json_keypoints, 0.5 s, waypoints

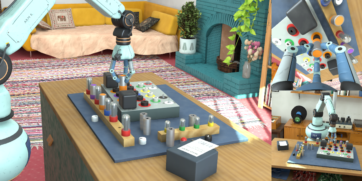R 523 198 156, 0 0 -100, -42 91 0, 24, tips 0 -18 145, 17 11 146, -18 11 146. Base. Camera -61 -1370 646, 36 88 -31, 93 -37 1
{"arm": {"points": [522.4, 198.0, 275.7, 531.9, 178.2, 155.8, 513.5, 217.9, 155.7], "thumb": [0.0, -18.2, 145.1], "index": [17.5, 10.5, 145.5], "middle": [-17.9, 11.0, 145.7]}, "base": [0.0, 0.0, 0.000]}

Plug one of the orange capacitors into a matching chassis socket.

{"arm": {"points": [522.2, 197.1, 267.1, 529.1, 184.6, 147.1, 516.9, 210.9, 147.2], "thumb": [0.0, 8.6, 128.3], "index": [-17.3, -10.4, 117.3], "middle": [17.1, -9.9, 117.4]}, "base": [-0.1, 0.2, 0.000]}
